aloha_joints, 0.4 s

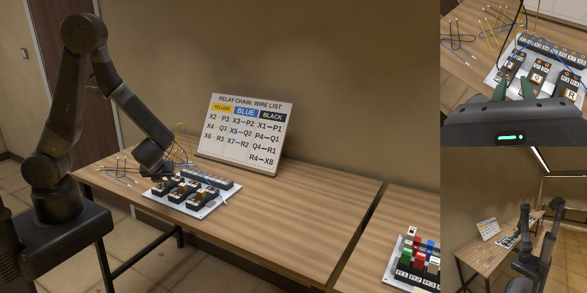R joints 53 34 110 60 52 -132, 359 -194 102, 58 37 -73, 55 -84 0, 30. Torso joints 473. Base. Camera -372 -1022 677, 73 56 -39, 59 -80 -5
[0.918, 0.588, 1.922, 1.055, 0.902, -2.299, 0.27, 0.473, 0.000, 0.000, 0.000]

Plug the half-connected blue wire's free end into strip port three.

[0.704, 0.544, 1.714, 0.506, 0.926, -1.841, 0.27, 0.473, 0.000, 0.000, 0.000]
